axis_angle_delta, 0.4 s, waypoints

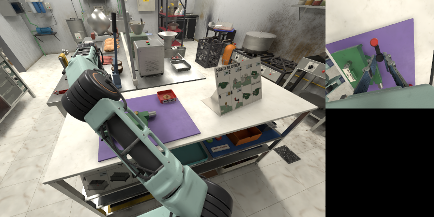R 626 212 131, 1 -4 -100, 100 -1 1, 25. Base. Camera 0 109 589, 71 -24 -66, -31 -95 0

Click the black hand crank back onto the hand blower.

position: -8.1 0.0 4.1; rotation: 0.99 0.16 -0.01 1.5; gripper: 0.0
base: 0.0 0.0 0.0
